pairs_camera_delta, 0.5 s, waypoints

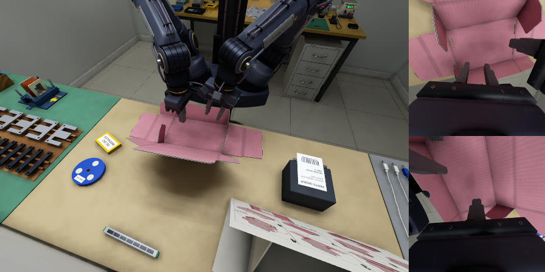R -79 -63 656, 0 65 76, -38 71 -60, 0. L 32 -79 650, -23 58 78, -87 -48 11, 34. Base. Camera 554, 2 -64 -76

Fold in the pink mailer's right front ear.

R: position x=-71 y=-110 z=+61 rotation rx=+0.2 ry=+23.5 rz=+23.3 | L: position x=-20 y=+25 z=+9 rotation rx=-5.0 ry=+23.4 rz=+22.6 grip=+1 | base forward=+0 left=+0 turn_left=+0.0
